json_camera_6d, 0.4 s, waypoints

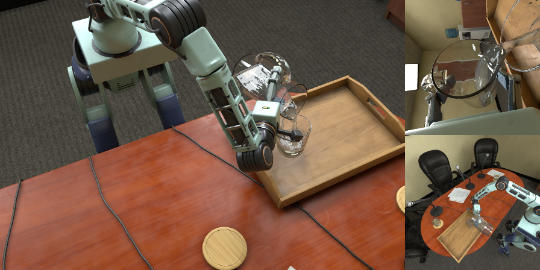R 212 -133 1085, 32 -66 67, 13 74 66, 104. Camera 969, -1 -60 -80
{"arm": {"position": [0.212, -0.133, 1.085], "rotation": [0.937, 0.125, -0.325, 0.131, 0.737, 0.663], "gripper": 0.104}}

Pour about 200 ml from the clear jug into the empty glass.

{"arm": {"position": [0.208, -0.132, 1.092], "rotation": [0.925, 0.067, -0.374, 0.181, 0.787, 0.589], "gripper": 0.095}}
